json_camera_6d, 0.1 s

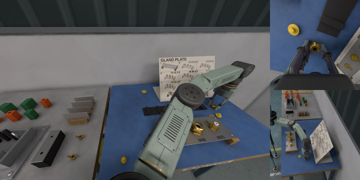R 518 98 587, 0 81 59, -45 -52 73, 32. Base. Camera 1323, 0 -81 -58
{"arm": {"position": [0.518, 0.098, 0.587], "rotation": [-0.895, 0.260, -0.362, -0.446, -0.524, 0.726], "gripper": 0.032}, "base": [0.000, 0.000, 0.000]}

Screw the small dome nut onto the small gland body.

{"arm": {"position": [0.517, 0.083, 0.576], "rotation": [-0.883, 0.274, -0.381, -0.469, -0.517, 0.716], "gripper": 0.026}, "base": [0.000, 0.000, 0.000]}
